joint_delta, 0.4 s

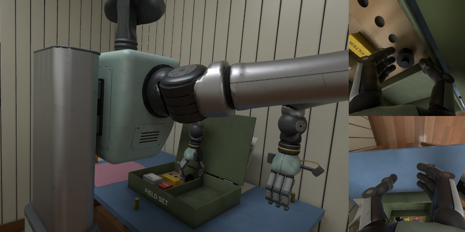R joints 120 68 -124 125 -78 5 -36, 414 -349 962, 1 1 -100, -100 0 -1, 43, tips 0 -31 145, 23 30 146, 0 30 147, -23 30 147. L joints 97 20 -119 92 -66 6 -58, 528 118 857, -2 4 -100, 76 -64 -5, 54, tips 0 38 145, 23 -34 147, 0 -34 146, -23 -33 146. Torso joints 749. Base. Camera -299 -571 1266, 70 70 -11, 71 -70 7

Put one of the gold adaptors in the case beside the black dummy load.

R501501500501500500501501t500500500i500500500m500500500r500500500 L556524535557452534527496t500497500i500500500m500501500r500500500 B500500500
